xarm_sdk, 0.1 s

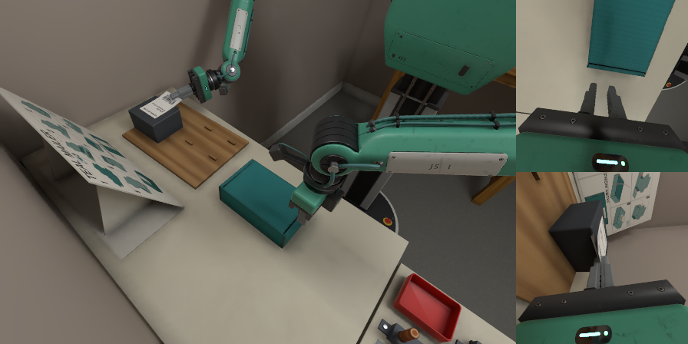R 527 -624 95, 93 -32 -18, 19 0 98, 0. L 647 -39 141, 0 -1 -100, -100 3 0, 19. Base. Camera 956 38 626, -53 -36 -77, -63 78 6
right.set_servo_cartesian([527.4, -624.1, 95.4, 100.4, 3.4, 71.7])
right.set_gripper_position(2)
left.set_servo_cartesian([647.5, -38.7, 140.6, -180.0, -0.4, -91.6])
left.set_gripper_position(150)
base.move(0.0, 0.0, 0.0)

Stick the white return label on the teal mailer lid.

right.set_servo_cartesian([524.5, -624.0, 115.8, 100.4, 3.3, 71.7])
left.set_servo_cartesian([647.2, -38.6, 140.9, -180.0, -0.4, -91.6])
base.move(-0.1, 0.1, 0.0)
